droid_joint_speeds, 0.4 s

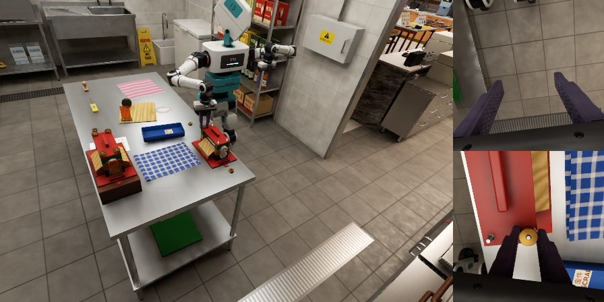R joints 81 57 -67 75 -99 103 29, 521 -430 152, 0 0 -100, -23 -97 0, 27. L joints 108 36 -80 111 111 -103 79, 372 125 266, 0 0 -100, -1 100 0, 80. Torso joints 394. Base. Camera 1611 -1066 1005, -62 47 -63, 54 84 10

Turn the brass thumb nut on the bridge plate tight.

[-0.04, -0.01, 0.07, 0.01, -0.03, 0.02, 1.37, 1.00, 0.00, 0.00, 0.00, 0.00, 0.00, 0.00, 0.00, 0.37, 0.000, 0.000, 0.000, 0.000]
